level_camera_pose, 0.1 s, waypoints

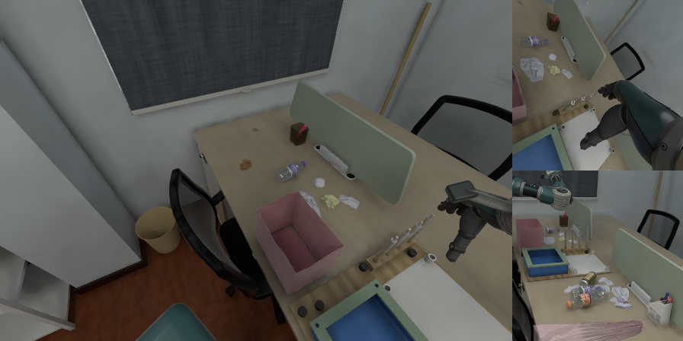R 386 394 225, 0 100 1, 44 -1 90, 96, tips 15 -12 123, 21 106 124, 4 106 125, -13 107 122, -28 104 102. Base. Head 42 45. Camera 1536, 0 71 71, 100 0 0
R597599306500600501544499590096t500500500i500500500m500500500r500500500l500500500 B500500500 E500500

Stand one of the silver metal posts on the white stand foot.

hold
